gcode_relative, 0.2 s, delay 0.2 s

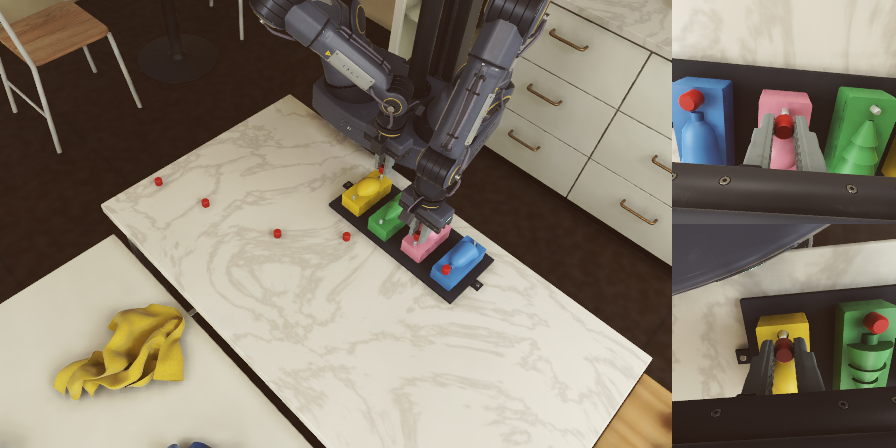R 252 76 949, 0 0 -100, 18 98 0, 17. L 380 248 948, 0 0 -100, -18 -98 0, 18. Base. Camera 1134 477 1956, -52 -31 -79, -57 82 5

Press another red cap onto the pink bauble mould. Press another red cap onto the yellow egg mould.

T1 G91 G1 X0.0 Y0.0 Z0.0 A0.0 B0.0 C0.0 S0.0
T2 G91 G1 X-0.1 Y-0.2 Z-0.4 A0.0 B0.0 C0.0 S0.0
